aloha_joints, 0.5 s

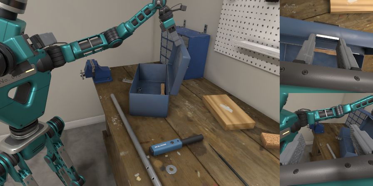R joints 65 26 -16 106 -48 80 -46, 325 -61 421, -37 92 -7, 84 37 39, 94. L joints 104 52 -56 48 -121 101 7, 563 545 326, 45 15 -88, 32 -95 0, 44. Torso joints 205. Camera 787 -392 549, -37 80 -48, 91 42 0
[1.823, 0.905, -0.985, 0.843, -2.107, 1.756, 0.118, 0.47, 1.143, 0.454, -0.284, 1.857, -0.832, 1.391, -0.800, 1.00, 0.205]

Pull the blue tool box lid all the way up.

[1.842, 0.856, -0.998, 0.741, -2.126, 1.722, 0.077, 0.42, 1.143, 0.453, -0.284, 1.854, -0.832, 1.393, -0.801, 1.00, 0.205]
